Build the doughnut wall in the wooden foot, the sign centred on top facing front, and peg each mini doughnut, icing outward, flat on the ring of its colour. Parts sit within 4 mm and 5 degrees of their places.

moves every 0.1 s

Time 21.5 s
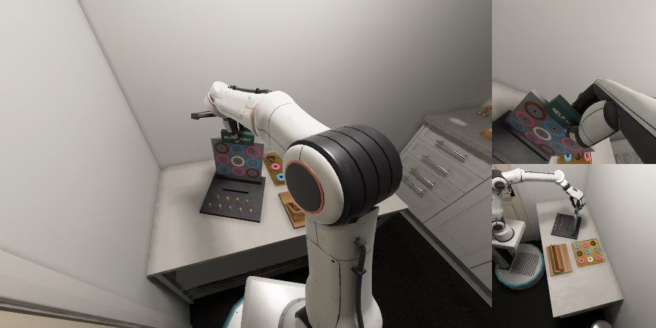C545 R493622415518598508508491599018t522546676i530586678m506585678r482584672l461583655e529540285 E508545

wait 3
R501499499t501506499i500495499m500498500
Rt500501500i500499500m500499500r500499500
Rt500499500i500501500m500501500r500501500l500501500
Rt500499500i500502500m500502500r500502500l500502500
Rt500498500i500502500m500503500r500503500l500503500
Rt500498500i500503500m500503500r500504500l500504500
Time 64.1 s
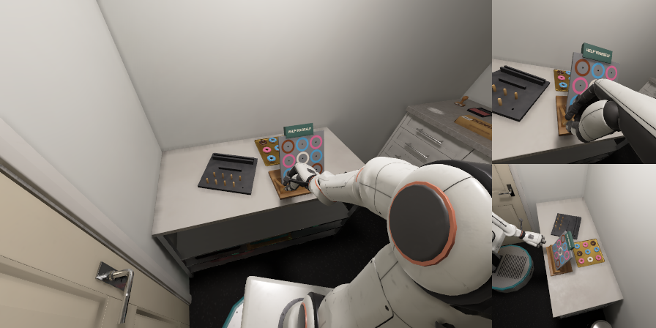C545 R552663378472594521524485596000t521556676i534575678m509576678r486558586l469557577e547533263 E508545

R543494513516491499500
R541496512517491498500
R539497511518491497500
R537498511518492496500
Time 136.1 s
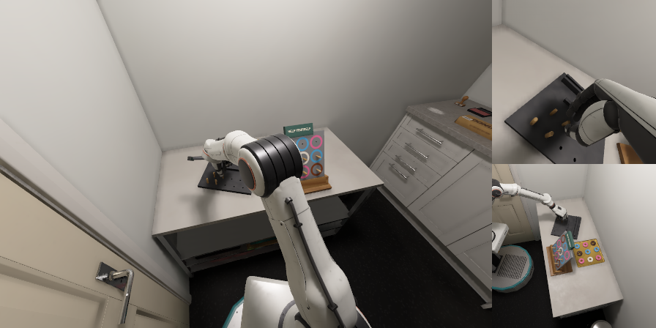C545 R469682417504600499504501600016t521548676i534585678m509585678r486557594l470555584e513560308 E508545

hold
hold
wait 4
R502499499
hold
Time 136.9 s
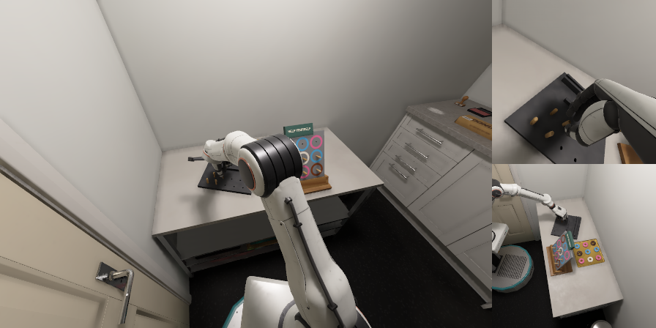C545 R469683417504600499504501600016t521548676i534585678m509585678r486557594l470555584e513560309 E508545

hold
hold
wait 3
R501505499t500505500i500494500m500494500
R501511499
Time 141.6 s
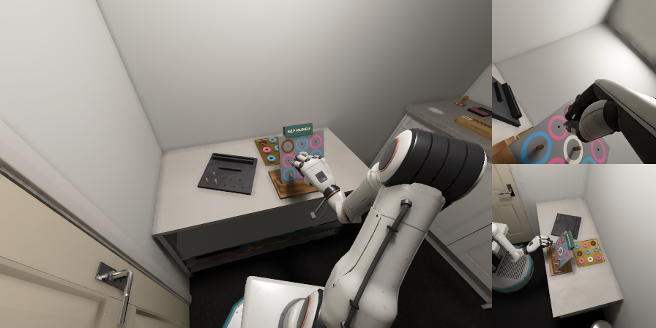C545 R561652400480548586452419534000t522556676i534576678m509575678r486558585l470557577e573552299 E508545

R497506509
R498503505501500500500
hold
hold
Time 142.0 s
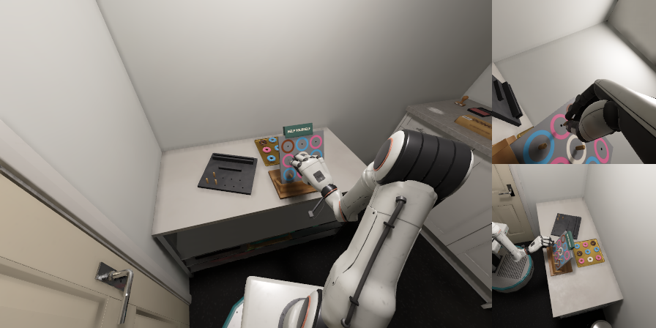C545 R561654402480547586452419533000t522556676i534576678m509575678r486558585l470557577e573554302 E508545

hold
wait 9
R498503502
R496506504501499501500
R497505505
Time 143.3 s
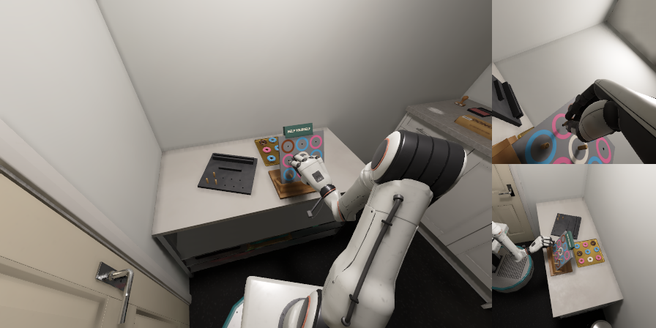C545 R560655403479546586452418532000t522556676i534576678m509575678r486558585l470557577e574555304 E508545

R498502504
R499500502
R499499502
R500499502
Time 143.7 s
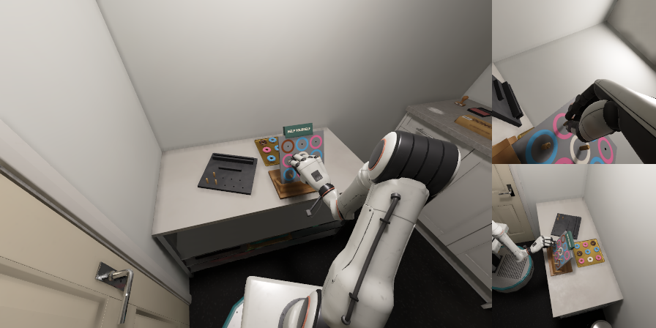C545 R559656405479546586452418532000t522556676i534576678m509575678r486558585l470557577e574556305 E508545

R499499502
R499500502
R499501501
R500501500
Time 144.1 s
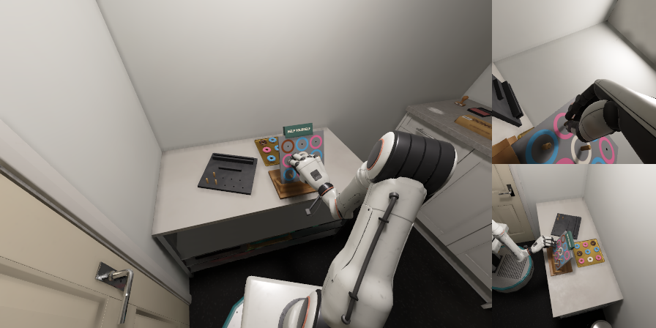C545 R559656406479546586452418532000t522556676i534576678m509575678r486558585l470557577e574557306 E508545

hold
hold
hold
hold
R500500500
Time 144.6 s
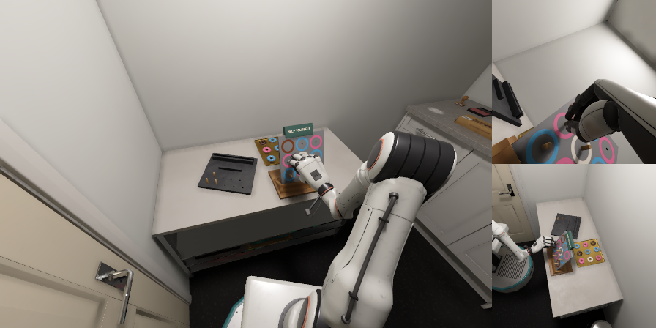C545 R559656406479546586452418532000t522556676i534576678m509575678r486558585l470557577e574557306 E508545

R500501502501499501500
R500502503502499501500
R500502502502499501500
R500501501
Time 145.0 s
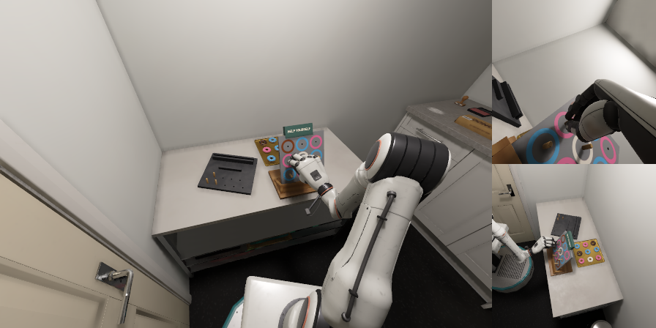C545 R559657407477544587453417530000t522556676i534576678m509575678r486558585l470557577e575559308 E508545

R500500501
hold
hold
hold
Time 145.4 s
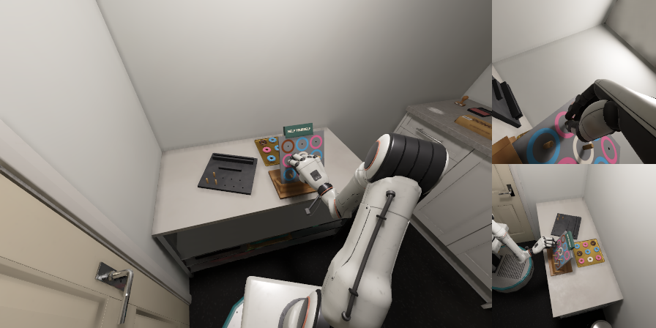C545 R559658408477544587453417530000t521557676i534576678m509574677r486558585l470557577e575560309 E508545

hold
hold
hold
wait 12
Rr499501499
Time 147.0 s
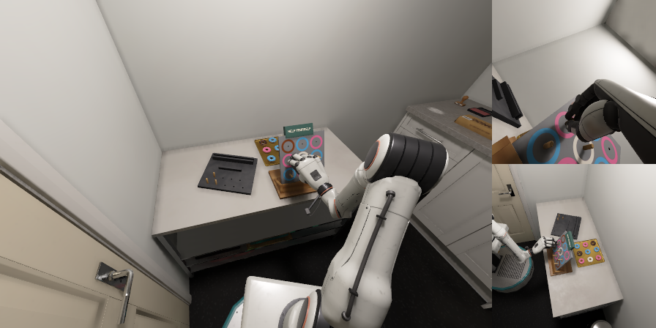C545 R559658408477544587453417530000t521557676i534576678m509574677r486558585l470557577e575560309 E508545

Rt501500500i499500500m500502500r499500501l501500501
Rt500495501i500505500m500507501r500500503l501499503
Rt500492501i501509501m500511501r500500505l500499506
Rt500492501i500507500m500510501r500501505l500499506
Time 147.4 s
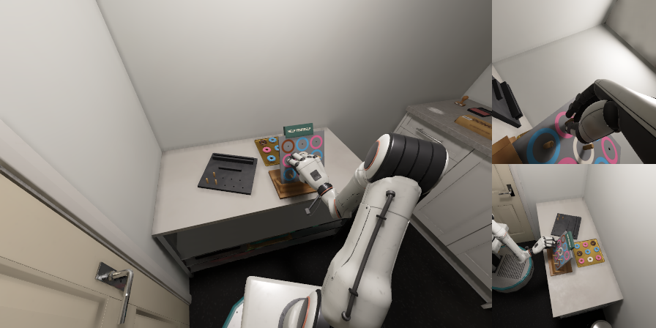C545 R559658408477544587453417530011t521551677i534583679m509583678r486558590l469556582e575560309 E508545

Rr500500503l500500503
Rt500498500m500501500r500499502l501500502
Rr500499502
R500498497r500499502
R502493488
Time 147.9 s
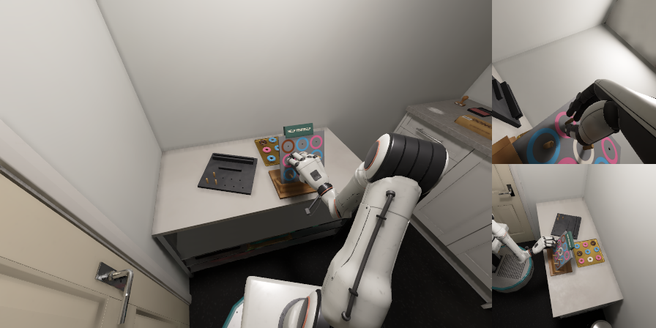C545 R559657408477544587453417530016t521548677i534585678m509585678r486558593l470556585e575560309 E508545

R504485477499500500500
R494477476494500502500
R480472482488500504500
R465475494484500504500
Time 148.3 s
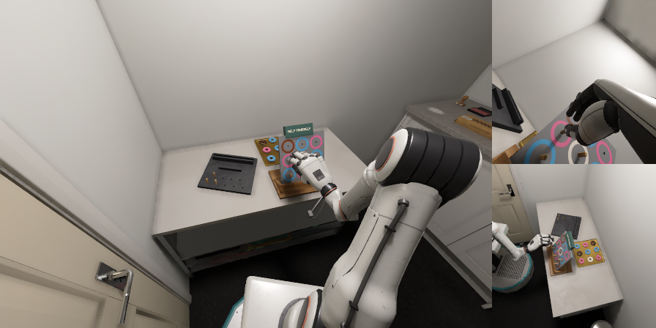C545 R556649399476551583456418537016t521548677i534585678m509585678r486557594l470556585e569549297 E508545

R457480504482500504500
R453487508481500503500
R454493507481501503500
R454499506482502502500
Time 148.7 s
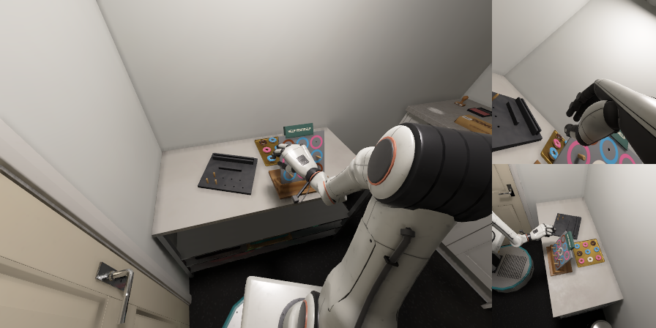C545 R537645401473571565460430559016t521548677i534585678m509585678r486557594l470556585e554539284 E508545

R454503506482503501500
R453507506481503500500
R452510506481504500500
R452512505483505499500
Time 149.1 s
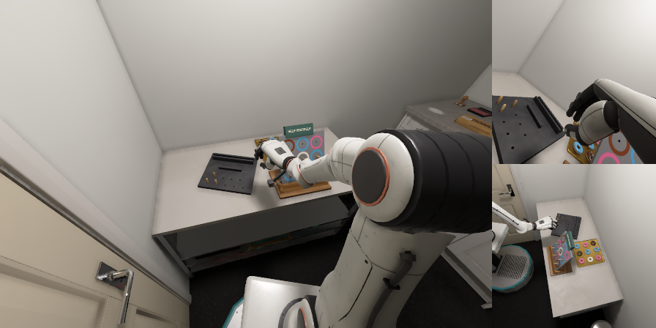C545 R517650403475586544464450579016t521548677i534585678m509585678r486557594l470556585e546537279 E508545

R451513504483506497500
R450514504484507496500
R451514504485508496500
R461511503489507496500
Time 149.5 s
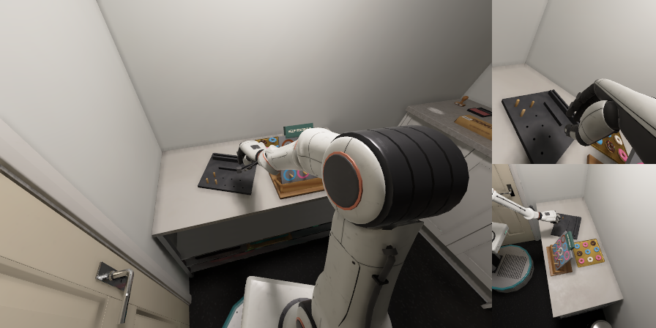C545 R497657404484596523471473592016t521548677i534585678m509585678r486557594l470556585e538538283 E508545

R472507503493505497500
R478505501494504498500
R479505501494504498500
R474507502494506497500
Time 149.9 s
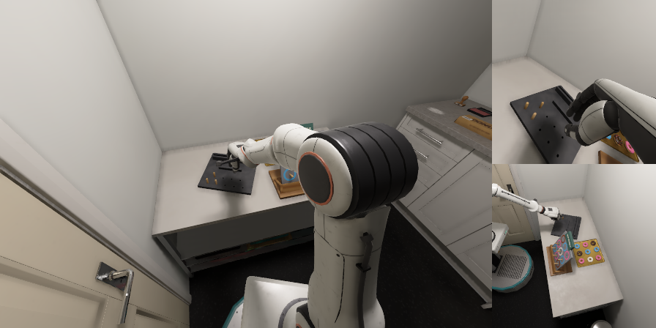C545 R486661404490599513477485596016t521548677i534585678m509585678r486557594l470556585e533540287 E508545

R464511504493510495500
R455514505492513493500
R452516504492515493500
R459520502494514494500
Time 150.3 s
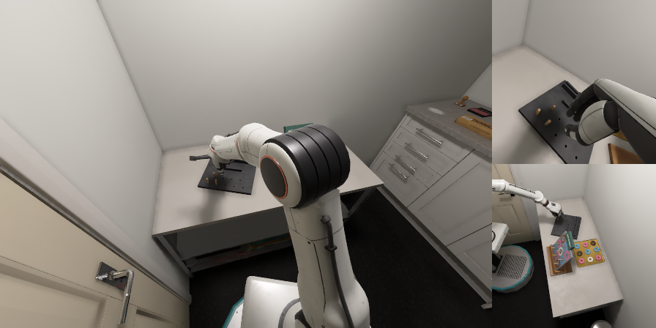C545 R469667405500600502494498600016t521548677i534585678m509585678r486557594l470556585e520548295 E508545

R472527500497510496500
R485529500499505498500
R496524499
R500517499
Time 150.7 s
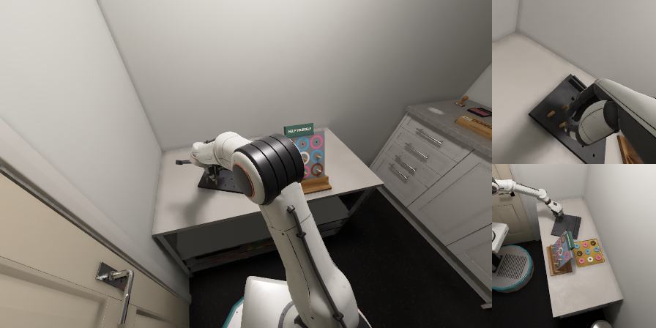C545 R461679406505600498504502600016t521548677i534585678m509585678r486557594l470556585e511556302 E508545

R501512499
R501507499
hold
R501499499501501500500
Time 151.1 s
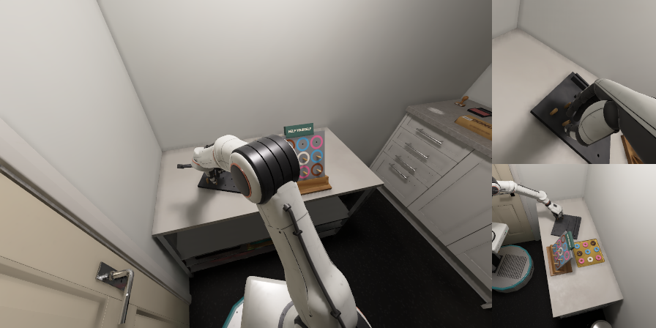C545 R461683405504600498504501600016t521548677i534585678m509585678r486557594l470556585e510557303 E508545

hold
R501499499500500500500
hold
hold
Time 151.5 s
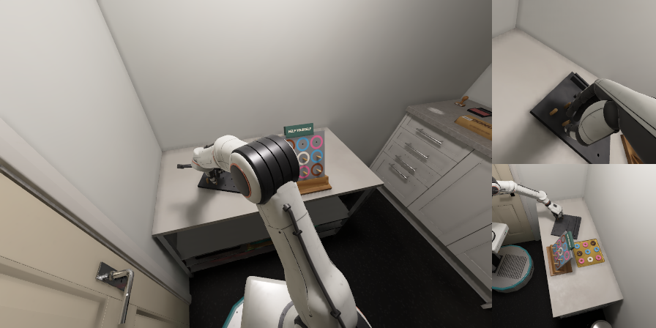C545 R461683406505600499504501600016t521548677i534585678m509585678r486557594l470556585e510558303 E508545

hold
hold
hold
hold
R501498499
hold
hold
R501499499
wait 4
R501504499500500501500t500505500i500494500m500495500
R501509498499499502500
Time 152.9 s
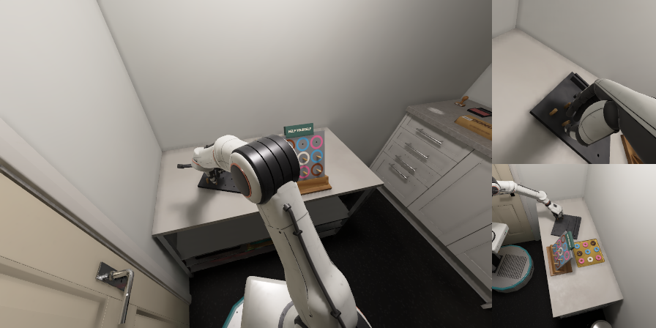C545 R461683406504600499504501600014t521549677i534584679m509584678r486557594l470556585e510558303 E508545

R502510498t500505500i500493500m500494500
R501505499t500505500i500493500m500494500
Rt500505500m500494500
R500499499t500505500i500496499
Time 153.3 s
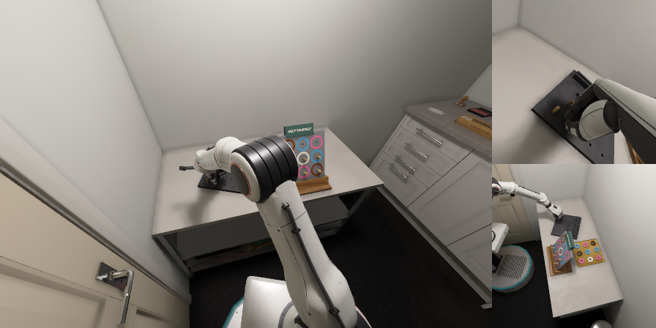C545 R461686405503600498503502600000t522555677i534575679m509576679r486557594l470556585e510559305 E508545

Rt500502499i499497499m500499499l500500499
Rt500504498i499497499m500499498r500500496l500500497
Ri499497499l501500496
R501499499t500506499i499495499m500496499r500500496l501501496
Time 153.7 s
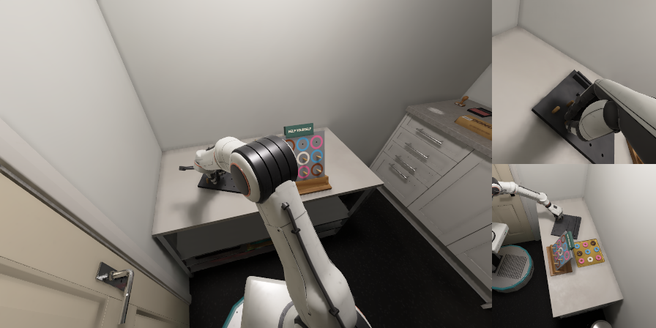C545 R461686405503600498503502600000t521556676i534574678m509576678r486557591l470556582e510559305 E508545

Rt500505499i499496499m500497499r500501496l501501497
Rl500501497
hold
Rm500497499r499501499
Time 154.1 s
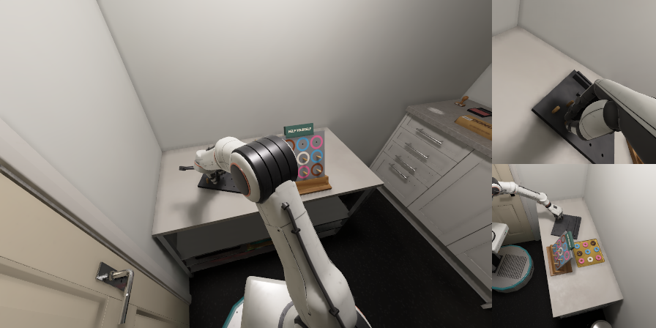C545 R461686405503600498503502600000t521556677i534573678m509575678r486558587l470557578e510559305 E508545

R501497499
R501486499
R503472499
R513461498501499502500
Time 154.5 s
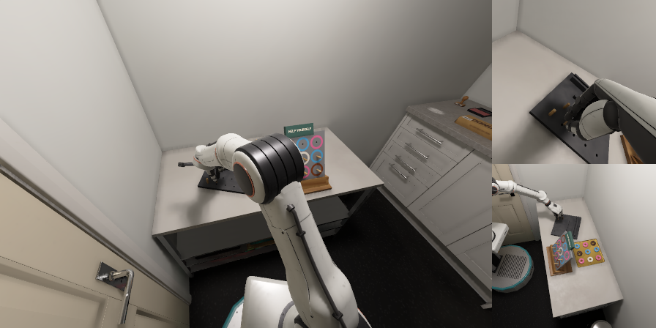C545 R462679405502600498503502600000t521556677i534573678m509575678r486558586l470557578e511556302 E508545

R525459496502499505500
R538464495503499507500r500500499
R547470494504498509500
R550474493505499509500r500501499l500500499
